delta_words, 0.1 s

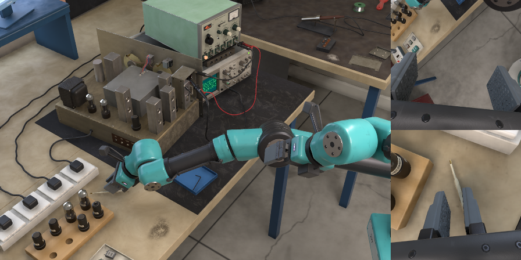R -295 1121 1050, -68 73 5, 7 0 100, 20. L 194 765 781, -45 75 49, 88 47 11, 94. Camera 1161, -2 65 76, 100 2 0

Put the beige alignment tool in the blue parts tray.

R left 8 down 13 away 5 cw 1 L right 0
